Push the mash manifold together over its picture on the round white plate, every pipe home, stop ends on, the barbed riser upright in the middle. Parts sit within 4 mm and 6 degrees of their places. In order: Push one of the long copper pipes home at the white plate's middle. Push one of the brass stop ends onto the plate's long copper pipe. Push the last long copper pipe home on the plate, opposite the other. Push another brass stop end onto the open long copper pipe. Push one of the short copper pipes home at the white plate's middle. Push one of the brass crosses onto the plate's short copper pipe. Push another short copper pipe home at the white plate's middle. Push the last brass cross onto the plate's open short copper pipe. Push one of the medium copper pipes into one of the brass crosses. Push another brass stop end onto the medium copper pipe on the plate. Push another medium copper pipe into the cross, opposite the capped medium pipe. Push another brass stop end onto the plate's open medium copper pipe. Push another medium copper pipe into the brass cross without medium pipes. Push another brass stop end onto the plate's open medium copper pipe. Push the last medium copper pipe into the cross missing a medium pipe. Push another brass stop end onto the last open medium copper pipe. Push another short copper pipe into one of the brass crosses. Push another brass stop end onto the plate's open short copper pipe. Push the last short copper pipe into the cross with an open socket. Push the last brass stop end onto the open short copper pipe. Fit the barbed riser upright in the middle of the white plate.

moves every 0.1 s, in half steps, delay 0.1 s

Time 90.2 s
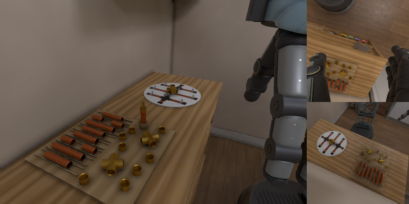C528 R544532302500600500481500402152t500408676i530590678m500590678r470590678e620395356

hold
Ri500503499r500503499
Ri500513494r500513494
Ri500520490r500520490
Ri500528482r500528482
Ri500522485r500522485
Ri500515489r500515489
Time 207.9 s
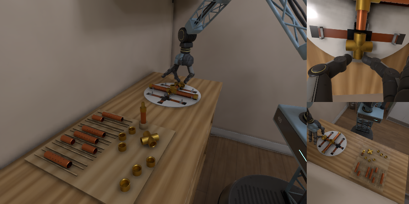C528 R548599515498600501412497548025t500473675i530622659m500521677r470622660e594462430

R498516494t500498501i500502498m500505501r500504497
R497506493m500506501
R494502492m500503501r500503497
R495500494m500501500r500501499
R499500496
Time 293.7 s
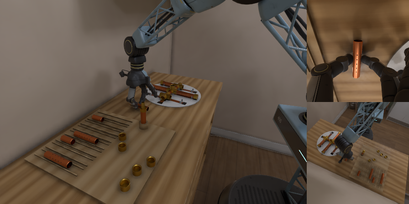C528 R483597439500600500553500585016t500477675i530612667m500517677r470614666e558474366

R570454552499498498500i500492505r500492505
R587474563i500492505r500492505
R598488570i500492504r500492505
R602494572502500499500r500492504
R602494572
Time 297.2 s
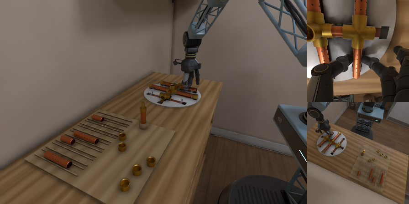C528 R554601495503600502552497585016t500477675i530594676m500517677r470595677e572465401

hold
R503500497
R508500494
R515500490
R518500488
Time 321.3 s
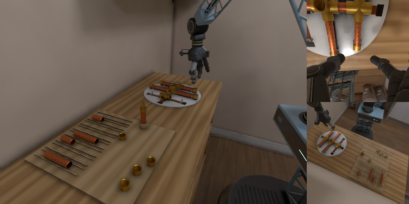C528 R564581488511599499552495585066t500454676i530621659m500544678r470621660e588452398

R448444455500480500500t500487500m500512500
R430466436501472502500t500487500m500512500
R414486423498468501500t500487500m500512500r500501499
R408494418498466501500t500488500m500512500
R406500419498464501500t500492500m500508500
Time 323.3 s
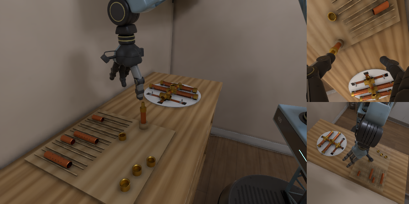C528 R474569409502600504438498578113t500430676i530625657m500567678r470622659e574458370

R408498420497466503500e449542482
R408498420497466503500
R409500419497464503500
R410508421497466503500
R417526426497468503500
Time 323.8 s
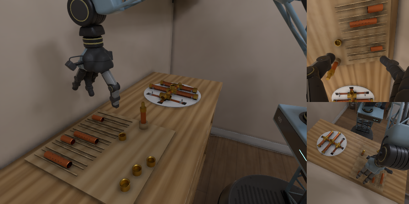C528 R450569388501600502417499555113t500430676i530625657m500567678r470622659e560471366

R427544435497472503500
R449562456498480501500
R471574477498490501500
R488578492
R497572500
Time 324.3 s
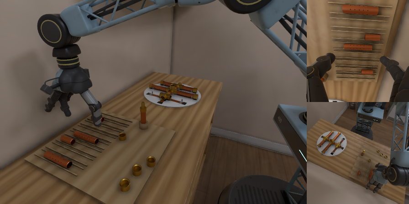C528 R438583377501600501409500542113t500430676i530625657m500567678r470622659e550484364

R501554502500500503500
R501534502
R501514502
hold
hold
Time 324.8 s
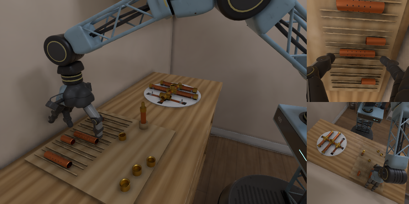C528 R438593377499600501409499542113t500430676i530625657m500567678r470622659e548487364

hold
R500500500
R500502500
R502508499
R502516499
R502526499
R501532502
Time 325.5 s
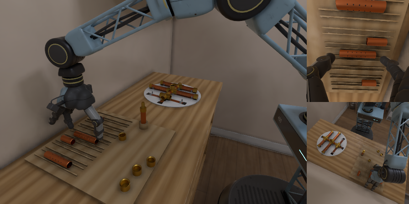C528 R439596377499600501409499542113t500430676i530625657m500567678r470622659e547488364

R501530502
R500522500t500502500m500498500r500502498
R500512500t500505500m500495500
R500506500
Rm500495500r500503497
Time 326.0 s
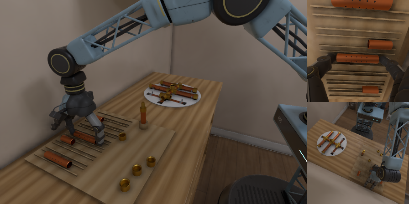C528 R439601377499600501409499542108t500433676i530625657m500565678r470621660e546490364

Rm500495500
Rt500502500m500495500
Rt500503500m500499500
Rt500502500m500495500
Rt500508500i500495504m500486500r500500499
Rt500513500i500493506m500476499r500496503
Rt500515501i500493506m500476499r500493505
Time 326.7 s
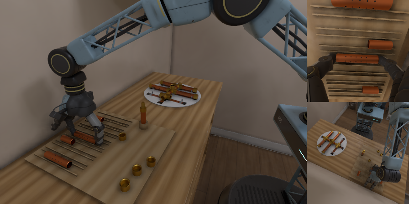C528 R439601377499600501409499542100t500435676i530622659m500559678r470619662e546490364

R501496502t500517500i500492506m500474498r500494504
R503488503500502500500t500518500i500492506r500497502
R511470517i500492506r500499500
R520456535i500492505
R539458564500502500500i500492505
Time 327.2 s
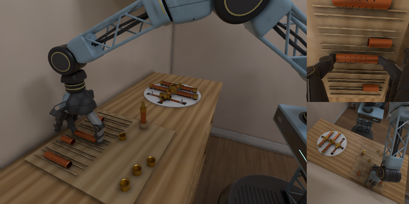C528 R439599378500600501409499542099t500436676i530612667m500558678r470606672e547488364

R552474587499504498500i500492505r500504497e532456530
R559488599499506498500i500492504
R562496602500506500500
R563500603
R563498603500504500500i500495502
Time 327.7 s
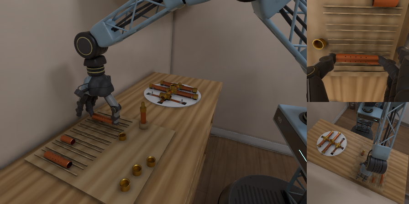C528 R452593400499600500411499546099t500436676i530600674m500558678r470602674e555477373

R560498603500504500500
R560500603502506499500
R561500605
R562504602500504497500
R560516600500504500500
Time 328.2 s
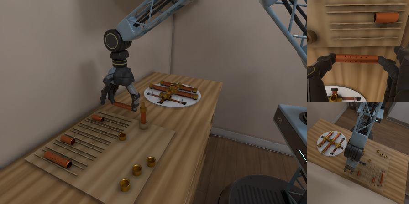C528 R470593429499600500413499549099t500436676i530595676m500558678r470602674e564469387

R554530590500506500500
R542530569
R527522543e497506515
R511510520
R502504506
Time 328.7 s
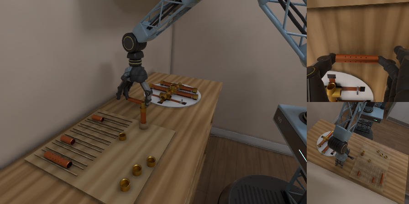C528 R481599447499600500414500552099t500436676i530595676m500558678r470602674e565469394

hold
hold
R502504499502502499500
R502510499
R502516499
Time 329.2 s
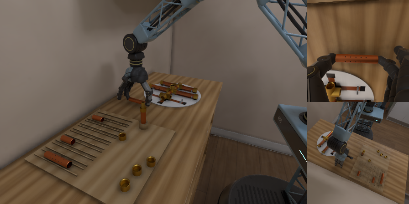C528 R481600447500600501415500552099t500436676i530595676m500558678r470602674e564470394

R502518499
R500514500
R500508500t500513500m500481499r500505497
R500504500t500504500m500493500r500502499
Rt500499500m500501500r500501500
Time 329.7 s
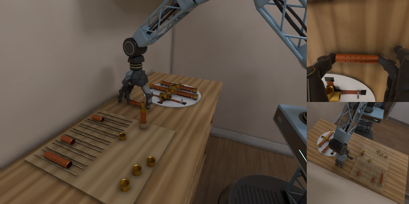C528 R481603447500600501415500552099t500436676i530595676m500558678r470602674e563471394

hold
Rt500499500
Rm500501500r500498501
Rt500495500i500505497m500504500r500503498
Rt500494501m500505500r500503499
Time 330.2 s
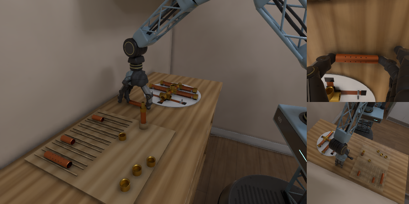C528 R481603447500600501415500552105t500433676i530596676m500561678r470602674e563471394

R500498500i500506497r500506497
R500494500t500495500i500512493m500505500r500512492
R500488500498498501500t500496500i500514492m500506500r500513490
R500484500498488501500i500515491r500513490
R501482502500474500500t500494500i500517488m500497500r500511490
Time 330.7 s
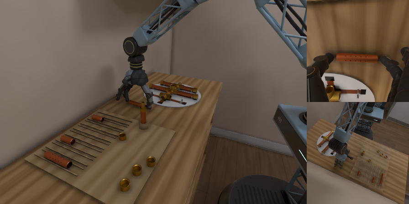C528 R481602447500600500414499551119t500426676i530610668m500568678r470614666e563471394

R500488500500456500500t500499499m500492500
R500494500500446500500t500504499m500489500r500508493
R502498499500448500500t500509499m500489500
R503498500500452500500t500511500m500488500
R503500500500454500500t500512500m500488500
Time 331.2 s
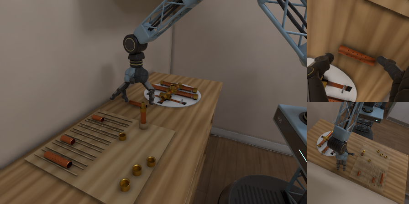C528 R481600447499600500400499509102t500430676i530624657m500556678r470621660e567468399

R503500500500454500500t500510500m500488500
R502500499500452500500t500509500m500488500
R503498500500452500500t500509500m500488500
R503500500500452500500t500510500m500488500
R502500499500452500500t500510500m500488500
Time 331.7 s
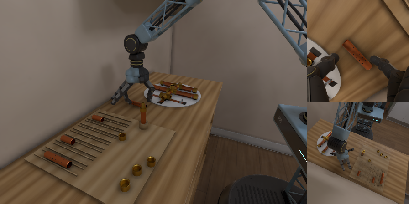C528 R482600447500600500405500470075t500442676i530624657m500540678r470622659e569468403

R502498499500452500500t500510500m500488500
R502498499500452500500t500510500m500495500
R503498497500452500500t500511500m500495500
R502500499500452500500t500512500
R503502500500454500500t500512500
